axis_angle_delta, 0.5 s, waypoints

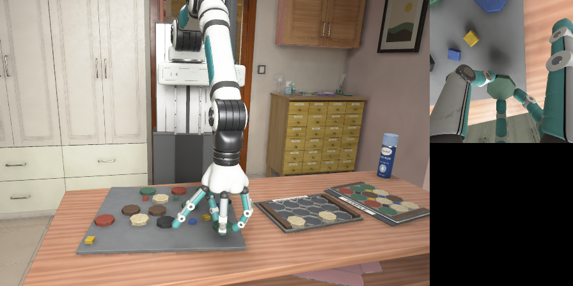R 693 63 45, 0 0 -100, 90 43 0, 42, tips 0 -29 146, 105 -34 136, 17 23 146, -17 24 146, -105 -34 136. Base. Camera 1347 -52 412, -96 13 -26, 13 99 4

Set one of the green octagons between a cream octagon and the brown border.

position: -2.4 10.1 1.5; rotation: 0.03 0.04 -1.00 3.6; gripper: 2.8; thumb: 0.0 0.4 -0.1; index: -0.7 0.2 0.4; middle: -0.3 -0.4 -0.2; ring: 0.2 -0.3 -0.1; little: 0.9 0.3 0.5
base: 0.0 0.0 0.0
